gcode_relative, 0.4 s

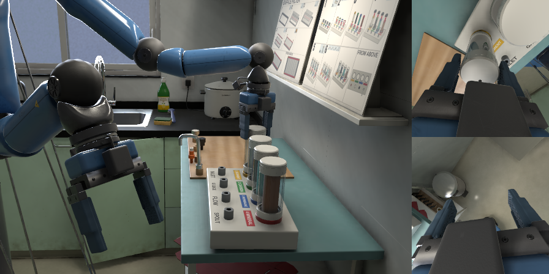R 377 -486 202, 34 -32 -88, -68 -73 0, 94. L 671 78 185, 0 0 -100, -92 -39 0, 66. Base. Camera 455 -972 486, 6 96 -28, 100 -6 2

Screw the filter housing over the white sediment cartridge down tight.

T2 G91 G1 X0.4 Y-0.2 Z0.0 A0.1 B0.0 C44.8 S66.4
